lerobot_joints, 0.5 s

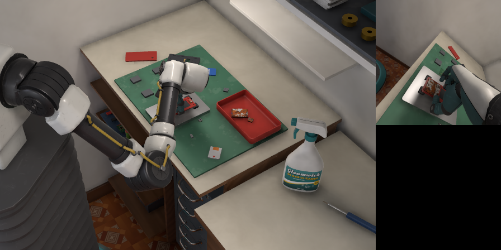R joints 4 39 109 64 -80 -38, 422 -308 938, 0 0 -100, 61 80 0, 24, tips 16 20 107, 16 74 108, 6 43 74, -10 40 66, -21 39 60. Torso joints 442. Base. Camera -716 -800 2172, 64 25 -73, 35 -94 -1
{"j1.pos": 4.2, "j2.pos": 38.7, "j3.pos": 109.4, "j4.pos": 64.1, "j5.pos": -79.7, "j6.pos": -38.3, "grip.pos": 25, "thumb_x.pos": 16.0, "thumb_y.pos": 19.7, "thumb_z.pos": 106.7, "index_x.pos": 16.3, "index_y.pos": 73.9, "index_z.pos": 107.9, "middle_x.pos": 6.4, "middle_y.pos": 43.4, "middle_z.pos": 73.9, "ring_x.pos": -9.9, "ring_y.pos": 39.8, "ring_z.pos": 65.6, "little_x.pos": -21.1, "little_y.pos": 38.8, "little_z.pos": 59.9, "t1.pos": 442.1, "forward.pos": 0.0, "left.pos": 0.0, "turn_left.pos": 0.0}

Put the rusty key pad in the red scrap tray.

{"j1.pos": 4.2, "j2.pos": 37.8, "j3.pos": 109.8, "j4.pos": 63.7, "j5.pos": -80.5, "j6.pos": -39.0, "grip.pos": 25, "thumb_x.pos": 16.0, "thumb_y.pos": 19.7, "thumb_z.pos": 106.7, "index_x.pos": 16.2, "index_y.pos": 74.0, "index_z.pos": 107.9, "middle_x.pos": 6.4, "middle_y.pos": 43.2, "middle_z.pos": 73.3, "ring_x.pos": -9.9, "ring_y.pos": 39.9, "ring_z.pos": 64.9, "little_x.pos": -20.8, "little_y.pos": 38.7, "little_z.pos": 59.9, "t1.pos": 442.1, "forward.pos": -0.1, "left.pos": -0.1, "turn_left.pos": 0.0}
